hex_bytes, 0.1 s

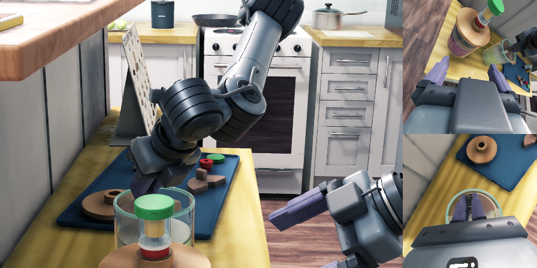R -87 363 895, -37 77 52, 82 0 58, 14. L 105 333 624, -78 57 24, -2 -41 91, 94. Base. Camera 516, 0 29 96, 100 -1 0

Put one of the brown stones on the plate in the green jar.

7D1804830800800800E7A800800800800800800000800800800
